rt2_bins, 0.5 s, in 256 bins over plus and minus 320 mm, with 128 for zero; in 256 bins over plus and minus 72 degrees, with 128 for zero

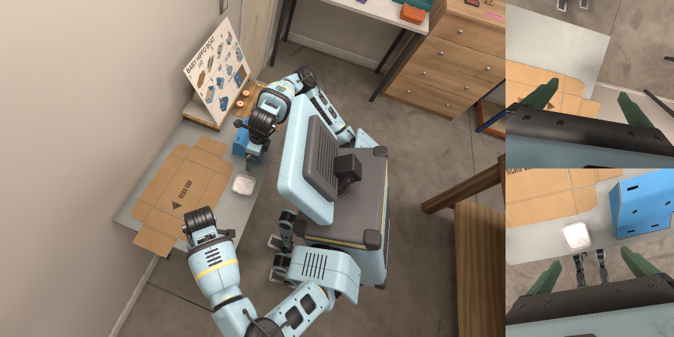R 420 -83 1058, 1 0 -100, 0 -100 0, 110. L 472 267 1011, 1 0 -100, 0 100 0, 110. Base. Camera 347 439 1881, 6 -49 -87, -94 -32 12

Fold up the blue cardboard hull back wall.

0 128 128 128 128 128 128 0 128 128 128 128 128 128 0 174 142 125
